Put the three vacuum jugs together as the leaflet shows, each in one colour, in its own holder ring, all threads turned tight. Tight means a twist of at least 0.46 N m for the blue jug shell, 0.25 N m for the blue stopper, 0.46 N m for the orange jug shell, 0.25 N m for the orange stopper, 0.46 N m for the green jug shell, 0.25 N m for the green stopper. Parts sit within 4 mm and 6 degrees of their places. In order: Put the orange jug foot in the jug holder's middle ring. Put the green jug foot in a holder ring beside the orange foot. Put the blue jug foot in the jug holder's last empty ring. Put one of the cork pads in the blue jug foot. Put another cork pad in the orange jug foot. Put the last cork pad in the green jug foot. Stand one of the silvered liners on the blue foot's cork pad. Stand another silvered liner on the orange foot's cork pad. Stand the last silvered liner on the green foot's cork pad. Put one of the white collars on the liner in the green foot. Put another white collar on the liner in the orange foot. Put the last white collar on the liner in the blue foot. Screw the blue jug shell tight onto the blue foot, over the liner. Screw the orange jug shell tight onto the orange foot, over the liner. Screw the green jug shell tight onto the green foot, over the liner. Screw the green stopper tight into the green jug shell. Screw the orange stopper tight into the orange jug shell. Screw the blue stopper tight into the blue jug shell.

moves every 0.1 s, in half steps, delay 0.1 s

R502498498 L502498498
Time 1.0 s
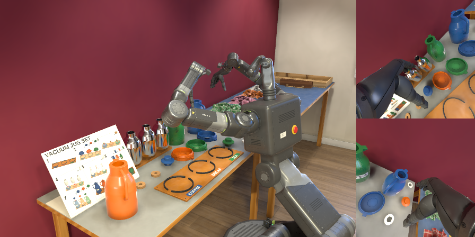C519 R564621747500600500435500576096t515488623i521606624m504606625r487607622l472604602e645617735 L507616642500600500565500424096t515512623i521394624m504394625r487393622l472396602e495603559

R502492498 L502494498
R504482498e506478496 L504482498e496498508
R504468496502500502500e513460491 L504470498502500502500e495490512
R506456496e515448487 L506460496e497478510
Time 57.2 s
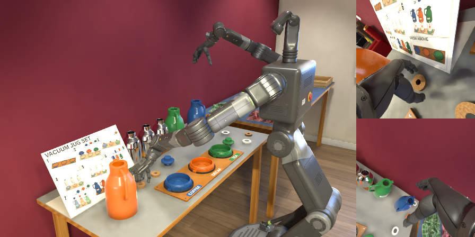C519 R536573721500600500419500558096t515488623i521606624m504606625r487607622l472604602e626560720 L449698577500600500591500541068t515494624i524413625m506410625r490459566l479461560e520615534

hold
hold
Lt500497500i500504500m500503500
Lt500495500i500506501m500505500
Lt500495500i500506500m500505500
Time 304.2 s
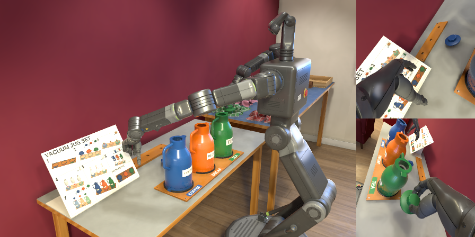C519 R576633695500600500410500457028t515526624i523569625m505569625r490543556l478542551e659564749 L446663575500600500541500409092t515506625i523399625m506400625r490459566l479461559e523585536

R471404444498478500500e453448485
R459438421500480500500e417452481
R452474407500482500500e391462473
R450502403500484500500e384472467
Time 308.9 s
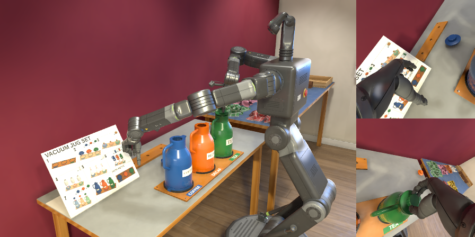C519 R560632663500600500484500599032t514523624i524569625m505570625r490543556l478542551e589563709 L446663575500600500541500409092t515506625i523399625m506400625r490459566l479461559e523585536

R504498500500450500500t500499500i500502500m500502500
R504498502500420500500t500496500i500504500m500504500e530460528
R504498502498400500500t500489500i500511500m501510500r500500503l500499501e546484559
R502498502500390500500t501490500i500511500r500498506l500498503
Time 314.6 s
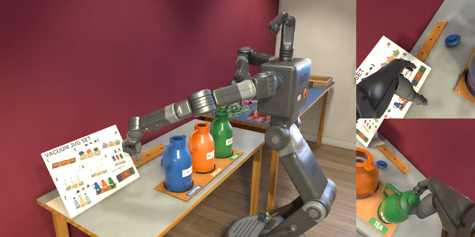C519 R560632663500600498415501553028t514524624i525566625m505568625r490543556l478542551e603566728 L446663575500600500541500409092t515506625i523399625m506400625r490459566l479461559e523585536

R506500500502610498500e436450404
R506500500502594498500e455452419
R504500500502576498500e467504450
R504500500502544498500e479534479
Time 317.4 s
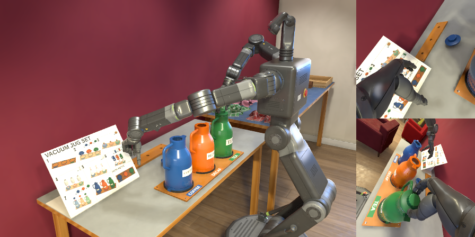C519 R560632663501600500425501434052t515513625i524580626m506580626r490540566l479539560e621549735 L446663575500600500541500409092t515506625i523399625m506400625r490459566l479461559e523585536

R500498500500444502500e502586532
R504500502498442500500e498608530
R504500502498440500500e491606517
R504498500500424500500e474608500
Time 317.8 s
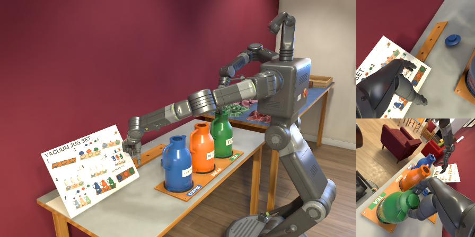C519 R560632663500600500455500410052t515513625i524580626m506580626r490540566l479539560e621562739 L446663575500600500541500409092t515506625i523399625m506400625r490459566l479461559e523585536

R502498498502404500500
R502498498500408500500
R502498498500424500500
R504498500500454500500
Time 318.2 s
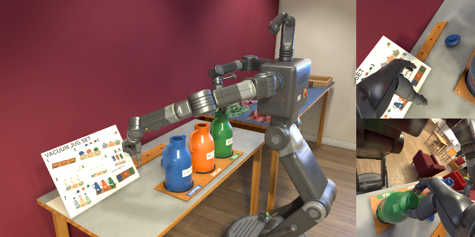C519 R560632663500600500515500401052t515513625i524580626m506580626r490540566l479539560e613579737 L446663575500600500541500409092t515506625i523399625m506400625r490459566l479461559e523585536

R504498502
hold
hold
hold
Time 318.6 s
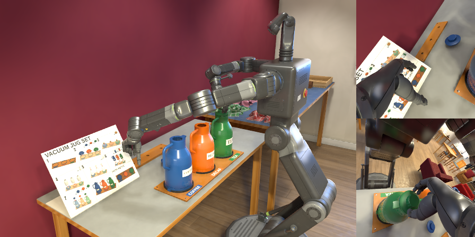C519 R560632663500600500528500404052t515513625i524580626m506580626r490540566l479539560e610581734 L446663575500600500541500409092t515506625i523399625m506400625r490459566l479461559e523585536

Rt500504500i500495500m500495500
Rt500505500m500494500
Rt500505500i500495500m500494500
Rt500505500i500494500m500494500
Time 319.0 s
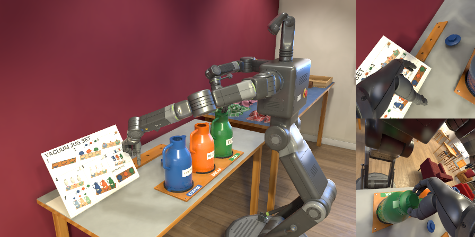C519 R560632663500600500528500404044t515517625i524576626m506575626r490540566l479539560e609581734 L446663575500600500541500409092t515506625i523399625m506400625r490459566l479461559e523585536

Rt500504500i500494500m500494500
Rt500504500i500494500m500494500
Rt500505500i500494500m500494500
Rt500505500i500494500m500499499
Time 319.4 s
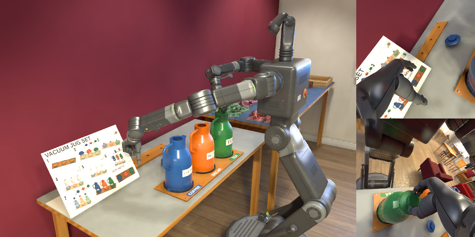C519 R560632663500600500528500404033t515521625i524569626m506569626r490540566l479539560e609581734 L446663575500600500541500409092t515506625i523399625m506400625r490459566l479461559e523585536

Rt500505499i499497499m500496498
Rt502522494i498490497m500488495r500500498l500500498
Rt504536486i497482494m499481492r500500497l500500497
Rt503532489i498484495m499483493l501500497
R502498500500508502500t503530490r500500497l501500497
R502500500500528502500t504531488i498483494m500482493r500500497e519492513
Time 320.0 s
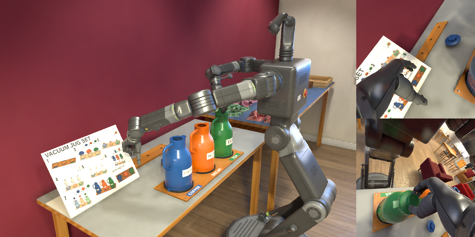C519 R560632663500600500528500404029t515524624i524568626m506568625r490540563l479539557e609581734 L446663575500600500541500409092t515506625i523399625m506400625r490459566l479461559e523585536

R504502500500554500500t504534487i497482494l500500498
R504502500500582500500t504537485i497481494m499481492r500500497l500500498e550472531
R504502502500594500500t505539484i496480493m499479491l500500498
R504502500500590500500t506541482i496479493r500501497l500501498e543440521
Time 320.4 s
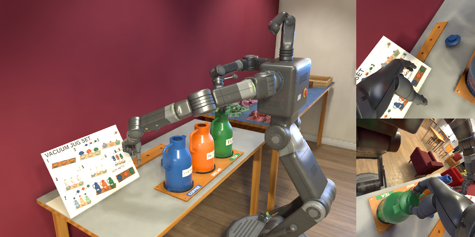C519 R560632663500600500493500400029t514524624i525567625m507568625r490540560l479539554e616578738 L446663575500600500541500409092t515506625i523399625m506400625r490459566l479461559e523585536

R502502500500578500500m499478490l500501498
R504502502500572500500t507541482
R504502502500570500500r499501499l500501499e512488505
R504502500500568500500e504534506
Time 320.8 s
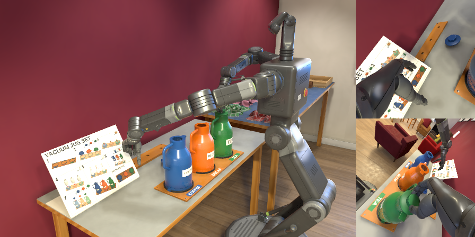C519 R560632663500600500439500421028t513524624i524567625m507568625r490541558l479540552e623566741 L446663575500600500541500409092t515506625i523399625m506400625r490459566l479461559e522585536

R504502500500570500500e494564504 Le500502500
R504502502502582500500i497479492r500501499l500501499
R502502502502592500500
R502502500502600500500
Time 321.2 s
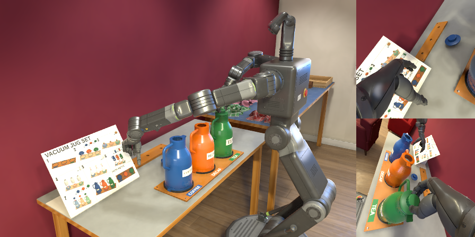C519 R560632663500600499408500461028t514524624i524567625m506568625r490542557l478541551e622574741 L446663575500600500541500409092t515506625i523399625m506400625r490459566l479461559e523585536

R504502500502606500500
R504502500502608500500e402514430
R504502500502608500500e403490420
R504502500502608498500t509541481r500501499e409448410 Le498500502
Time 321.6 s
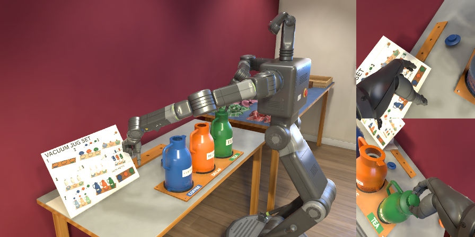C519 R560632663500600499405500532028t513524624i524567625m506568625r490542556l478542551e607578732 L446663575500600500541500409092t515506625i523399625m506400625r490459566l479461559e523585536

R504500502502604498500e424416405
R506500504502586498500t515540482m498476490e449416421
R506500504502562498500t519540482i496482493e468436438
R508500504500538498500t522541482i496483494
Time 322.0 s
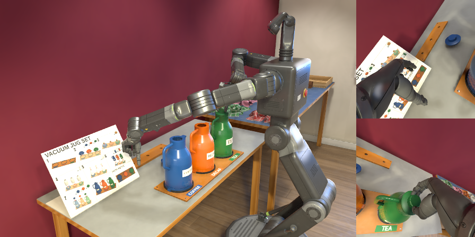C519 R559633663499600500447500585026t503525623i525564624m508569625r490543555l478542550e593565715 L446663575500600500541500409092t515506625i523399625m506400625r490459566l479461559e523585536

R506500502
Rt526541481m498475489e495498490
hold
Rt527542481m497475489
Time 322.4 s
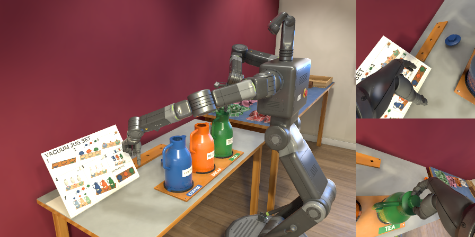C519 R559632663499600500461500592026t502525623i525563624m508569625r490543555l478542550e591560711 L446663575500600500541500409092t515506625i523399625m506400625r490459566l479461559e523585536

hold
Rt517527492i497489496m497484494
Rt503505499i500498499m500497499
Rt500499500i500501500m501500500
Rt501499500i500502500m501501500
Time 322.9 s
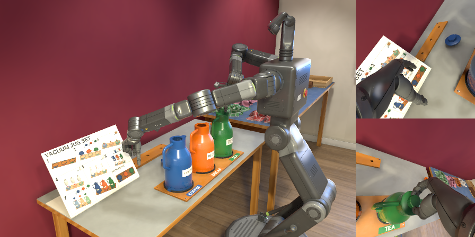C519 R559632663500600500461500592027t502524623i525564625m509569625r490543555l478542550e591560711 L446663575500600500541500409092t515506625i523399625m506400625r490459566l479461559e523585536

Rt501499500i500502500m501502500
Rt501498500i500502500m501502500
Rt504493500i499507500m499507499r500498502l500499502
R504498500t508489501i498514500m498511499r500499503l500499503
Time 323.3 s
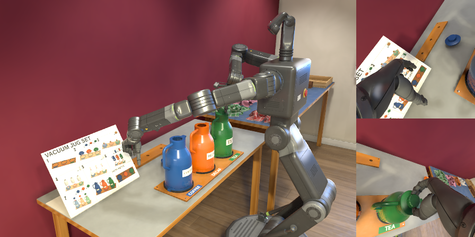C519 R560633663500600500462500593033t503522623i526568625m510572626r490543555l478542550e591560711 L446663575500600500541500409092t515506625i523399625m506400625r490459566l479461559e523585536

Rt509492501i499516500m497509500r500498507l501498506
Rt507496501i499508500m497503500l501499503
Ri500501500
Rt502500500i500497500r500500502l500500502
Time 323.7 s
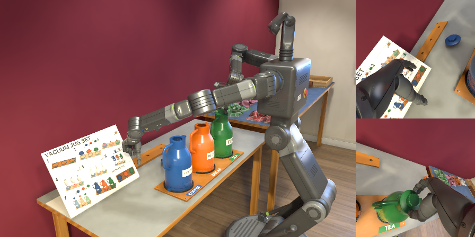C519 R560633663500600500462500593055t512513624i524583625m507582625r490541562l479540556e591560711 L446663575500600500541500409092t515506625i523399625m506400625r490459566l479461559e523585536

Rt502501500r500500502
Rr500500502
Rr500500502l500500502
Rr500500502
hold
Rt500498500i500502500m500501500
R504484500t500495500i500505500m500505500l501499501
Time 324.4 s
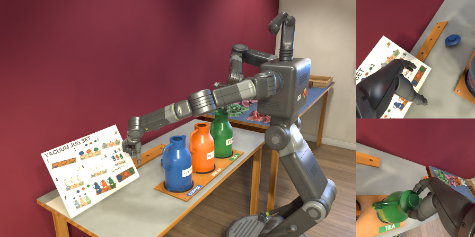C519 R560633663500600500462500593052t515513624i524580625m506581625r490540566l478540559e591560711 L446663575500600500541500409092t515506625i523399625m506400625r490459566l479461559e523585536

R504464502e506466492
R503442518500496500500e526436506
R506432538500490500500e545434525
R507460573500482500500
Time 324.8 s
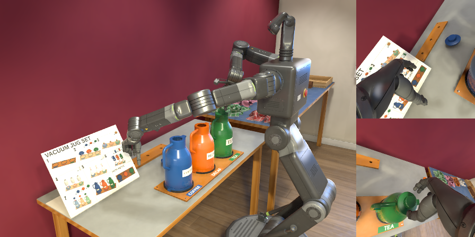C519 R560627664500600500461500592061t515509624i524585625m506585625r490540566l479539560e593553712 L446663575500600500541500409092t515506625i523399625m506400625r490459566l479461559e523585536

R509504605500474500500
R510538623500468500500
R510552623500464500500
R509560619500460502500
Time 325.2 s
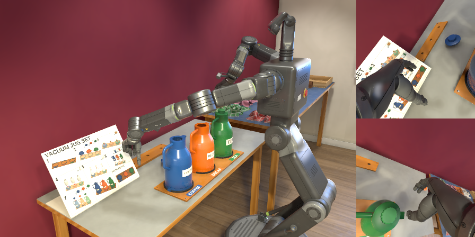C519 R561625683500600500446500584062t515509624i524585625m506586625r490540566l479539560e610552729 L446663575500600500541500409092t515506625i523399625m506400625r490459566l479461559e523585536

R509564615500458502500
R509564613500456502500
R509564615500454500500
R509564617500452502500
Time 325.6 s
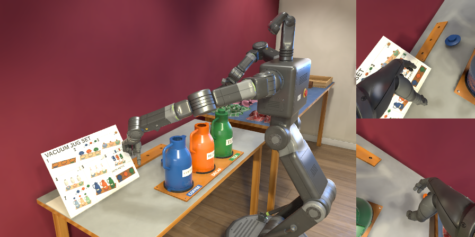C519 R562638708500600499424501565062t515509624i524585625m506586625r490540566l479539560e634562745 L446663575500600500541500409092t515506625i523399625m506400625r490459566l479461559e523585536

R509564617500452502500
R509564615500454502500e575542513
R507562611500456502500e552546505
R506554599500462502500e530534504
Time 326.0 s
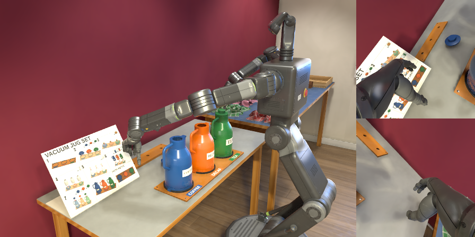C519 R563652731501600499406501535062t515509624i524585625m506586625r490540566l479539560e653570749 L446663575500600500541500409092t515506625i523399625m506400625r490459566l479461559e522585537

R505544580500472502500e504516502
R504532568502476502500
R504534566502478502500e486514501
R504534566502478502500e500542500
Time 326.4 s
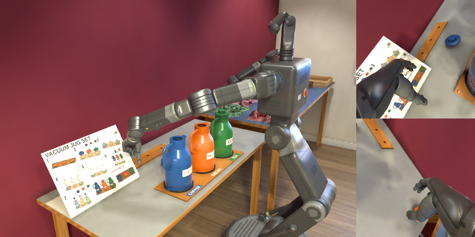C519 R564662749501600499401501513062t515509624i524585625m506586625r490540566l479539560e656574750 L446663575500600500541500409092t515506625i523399625m506400625r490459566l479461559e522585536

R506536568500478502500e508570499
R505536572500478500500e502580494
R507546581500476500500
R507548587502476500500
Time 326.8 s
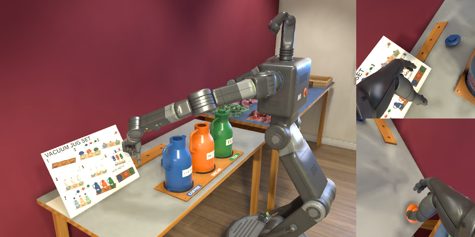C519 R564670763500600499400500498062t515509624i524585625m506586625r490540566l479539560e656586749 L446663575500600500541500409092t515506625i523399625m506400625r490459566l479461559e522585537

R507540575502482502500
R505528552502488502500
R504514530
R503504512
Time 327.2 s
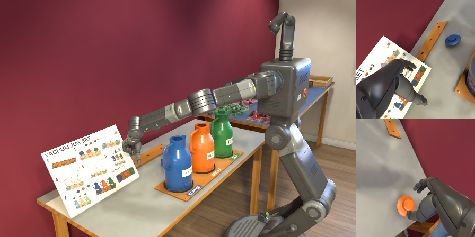C519 R565678778500600499401500485062t515509624i524585625m506586625r490540566l479539560e648599747 L446663575500600500541500409092t515506625i523399625m506400625r490459566l479461559e522585536

hold
R502498500500500500500
hold
hold
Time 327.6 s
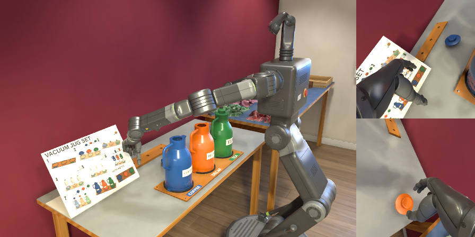C519 R565679780500600500401500484062t515509624i524585625m506586625r490540566l479539560e647600746 L446663575500600500541500409092t515506625i523399625m506400625r490459566l479461559e523585536

hold
R502510500
R502520500
R502532500
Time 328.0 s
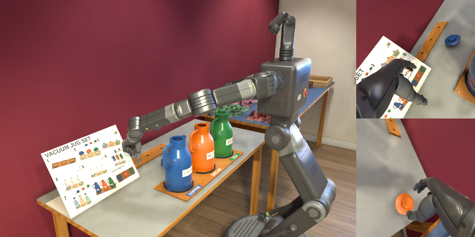C519 R565680780500600500401500484062t515509624i524585625m506586625r490540566l479539560e646601746 L446663575500600500541500409092t515506625i523399625m506400625r490459566l479461559e523585536

R500534502
R500536502
R500532500502500500500
R502526500
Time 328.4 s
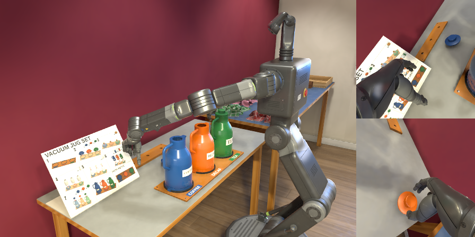C519 R565688780500600500401500484062t515509624i524585625m506586625r490540566l479539560e643606743 L446663575500600500541500409092t515506625i523399625m506400625r490459566l479461559e523585536

R502520500
R502510500
hold
hold
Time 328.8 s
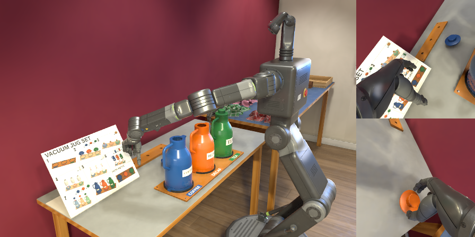C519 R565691780500600500401500484062t515509624i524585625m506586625r490540566l479539560e640609742 L446663575500600500541500409092t515506625i523399625m506400625r490459566l479461559e523585536

Rt500505500i500496500m500497500
Rt500507500i500494500m500495500
hold
Rt500505500i500495500m500495500
Rt500504500i500495500m500495500
Ri500495500m500495500
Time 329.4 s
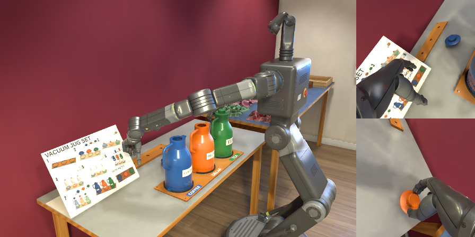C519 R565691780500600500401500484049t515515624i524579625m506580625r490540566l479539560e640609742 L446663575500600500541500409092t515506625i523399625m506400625r490459566l479461559e523585536

Rt500503500i500496500m500495500
Rt500503500i500496500m500496500
Rt500503500i500496500m500496500
Rt500503500i500496500m500496500
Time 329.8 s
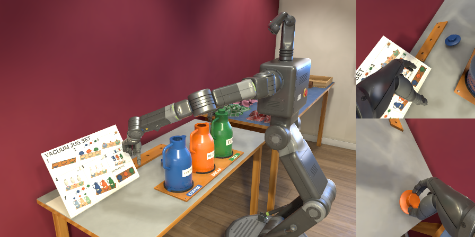C519 R565691780500600500401500484040t515519624i524573625m506574625r490540566l479539560e640609742 L446663575500600500541500409092t515506625i523399625m506400625r490459566l479461559e523585536

Rt500503500i500496500m500496500
Rt500504500i500496500m500496500
Rt500500501i500501500m500496500
Ri499500500m500500501
Rt501517496i499492498m500494497r500500498l500500499
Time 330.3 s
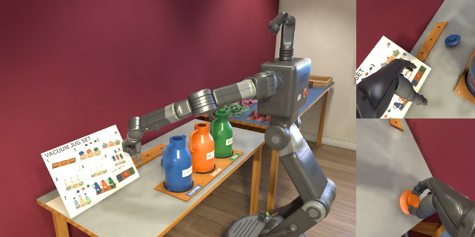C519 R565691780500600500401500484033t515521625i524570625m506569625r490540566l479539560e640609742 L446663575500600500541500409092t515506625i523399625m506400625r490459566l479461559e523585536

Rt503532489i498484496m499487494r500500497l500500497
Rm499486494l501500497
Rt503531489i498483495m499484494r500500497
Rr500500497l501501497
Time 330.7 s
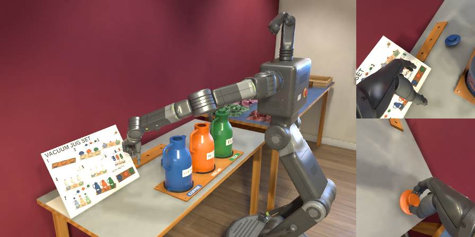C519 R565691780500600500401500484029t515525624i524569625m506569625r490540563l479539557e640609742 L446663575500600500541500409092t515506625i523399625m506400625r490459566l479461559e523585536

Rt503531489i498482495
Rt503532488i497482495m500484494r500500497l500500498
Rt503533488m500483494r500500497l500500498
R502492500t504535486i497482494l500500498
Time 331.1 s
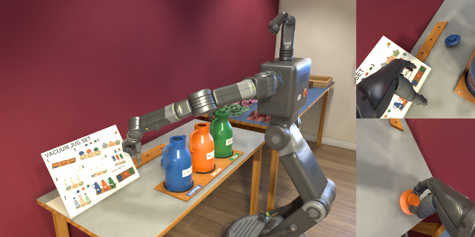C519 R565691780500600500401500484029t515524624i524568625m506568625r490540560l479539554e640609742 L446663575500600500541500409092t515506625i523399625m506400625r490459566l479461559e523585536

R502478500i498481494m500482493r500501497l500501498
R502456500t504536485e517468517
R502438500t504537485i497480493l500501499e525456522
R504434500m499481492r499501499l500501499e525458520
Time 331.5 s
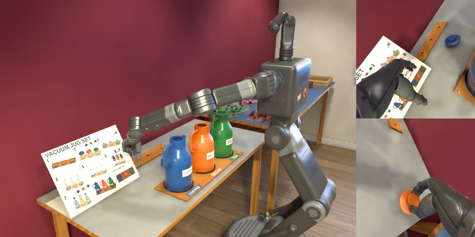C519 R565686780500600501401500484029t515525624i525568625m507568625r491541557l479540552e643606743 L446663575500600500541500409092t515506625i523399625m506400625r490459566l479461559e523585536

R504446498t504538484i496479493e521468513
R502464500t505539483m498480491r499501499l500501499
Rt505540483r500502499
Rt505540482i497478492
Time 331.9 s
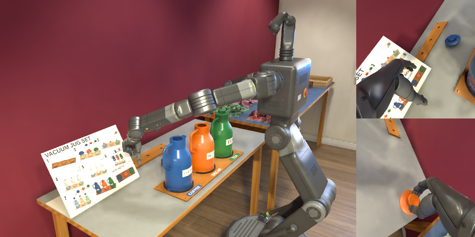C519 R565676780500600501401500484028t515525624i524568625m506568625r490542556l478542551e647598747 L446663575500600500541500409092t515506625i523399625m506400625r490459566l479461559e523585536

Rm500479491
hold
hold
B500504500
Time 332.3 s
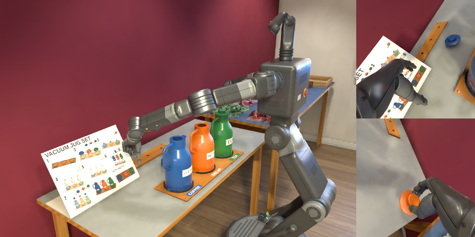C519 R565676780500600500401500484028t515525624i524568625m506568625r490543556l478542551e647598747 L446663575500600500541500409092t515506625i523399625m506400625r490459566l479461559e523585536

B499511500
B498520500
B497528500
B497535500
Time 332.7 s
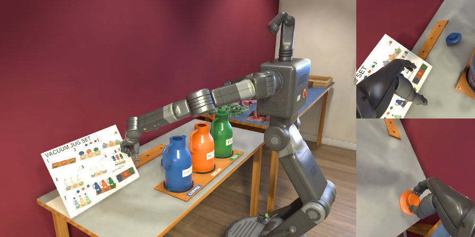C519 R562677775500600500401500484028t515525624i524568625m506568625r490543556l478542551e645598743 L444662570500600500541500409092t515506625i523399625m506400625r490459566l479461559e520585532

B496541500
B495547500
B495553500
B495556500
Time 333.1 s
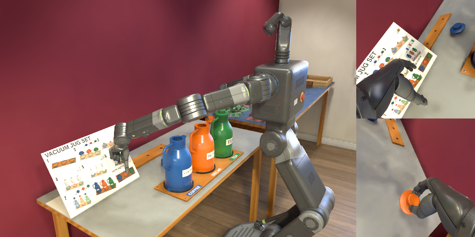C519 R552677758500600500401500484028t515525624i524568625m506568625r490543556l478542551e636598727 L434663553500600500541500409092t515506625i523399625m506400625r490459566l479461559e511585517

B494559501
B494560501
B494562500
B494561500
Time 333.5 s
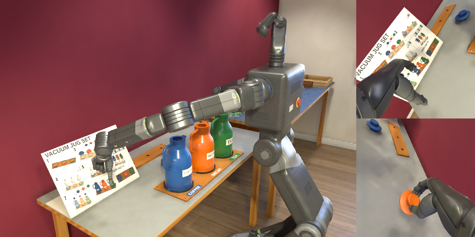C519 R539677735500600500401500484028t515525624i524568625m506568625r490543556l478542551e623598705 L421663530500600500541500409092t515506625i523399625m506400625r490459566l479461559e499585494

B494559500
B494557500
B495553500
B495548501
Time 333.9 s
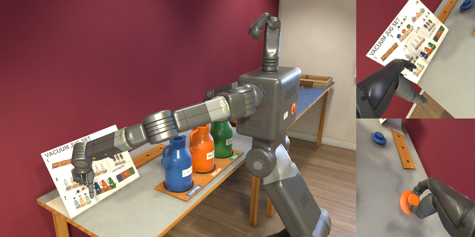C519 R526676712500600501401500484028t515525624i524568625m506568625r490543556l478542551e610598682 L407663507500600500541500409092t515506625i523399625m506400625r490459566l479461559e485585472

B495543500
B496537500
B497529500
B498521500
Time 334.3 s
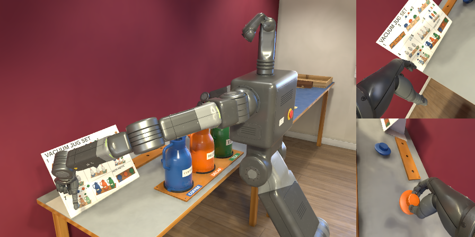C519 R517676696500600501401500484028t515525624i524568625m506568625r490543556l478542551e600598665 L399663491500600500541500409092t515506625i523399625m506400625r490459566l479461559e476585454

B499514500
hold
hold
hold
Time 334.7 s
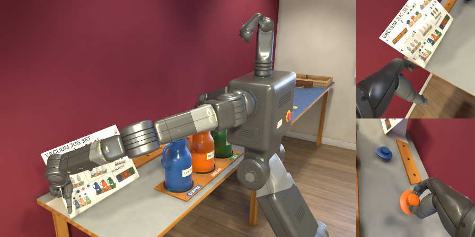C519 R514676692500600500401500484028t515525624i524568625m506568625r490543556l478542551e596599659 L396663487500600500541500409092t515506625i523399625m506400625r490459566l479461559e473585449

hold
hold
hold
hold
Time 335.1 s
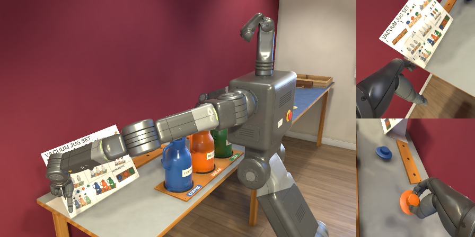C519 R514676693500600500401500484028t515525624i524568625m506568625r490543556l478542551e597598660 L396663487500600500541500409092t515506625i523399625m506400625r490459566l479461559e473585449

hold
hold
R499486488500498500500
R492472471
